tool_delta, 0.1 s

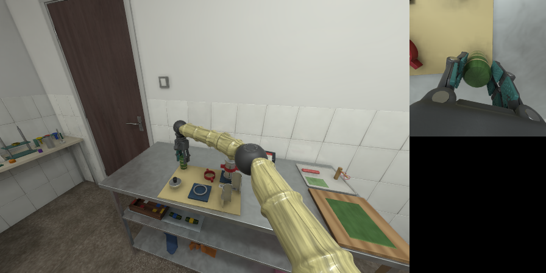R -147 513 790, 0 100 1, -81 0 58, 51. Base. Camera 593, 0 40 92, 100 0 0

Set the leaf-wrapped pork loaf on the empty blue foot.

R500500500500500500490 B500500500
